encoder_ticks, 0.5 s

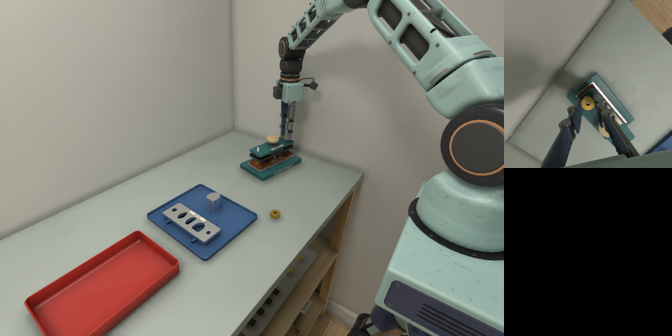R joints 30 52 -4 70 3 58 92, 550 -333 113, -1 0 -100, -81 59 1, 26. Torso joints 432. Base. Camera 98 471 514, 51 -68 -52, -80 -61 1
2392,2640,2004,2848,2082,2710,3091,26,432,0,0,2048

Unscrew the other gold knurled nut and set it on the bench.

2465,2640,2130,2844,1970,2717,2538,0,433,0,0,2048
